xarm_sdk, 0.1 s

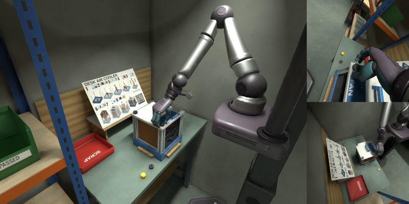R 382 182 254, 1 0 -100, 27 96 0, 35, tips 15 22 124, 24 72 125, 6 72 125, -10 40 66, -21 39 60. Base. Camera -18 760 735, 55 -70 -46, -78 -62 1
arm.set_servo_cartesian([381.7, 182.5, 253.8, 179.9, 0.7, 164.4])
arm.set_gripper_position(309)
arm.move_thumb(14.8, 21.8, 124.3)
arm.move_index(23.8, 71.8, 124.9)
arm.move_middle(6.5, 71.6, 125.1)
arm.move_ring(-9.7, 40.3, 65.9)
arm.move_little(-21.4, 39.4, 59.8)
base.move(0.0, 0.0, 0.0)

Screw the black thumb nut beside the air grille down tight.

arm.set_servo_cartesian([383.5, 180.0, 255.7, 180.0, 0.3, 202.7])
arm.set_gripper_position(314)
arm.move_thumb(14.4, 21.5, 124.5)
arm.move_index(23.8, 72.3, 125.0)
arm.move_middle(6.5, 71.5, 125.2)
arm.move_ring(-9.7, 40.3, 66.0)
arm.move_little(-21.2, 39.2, 59.3)
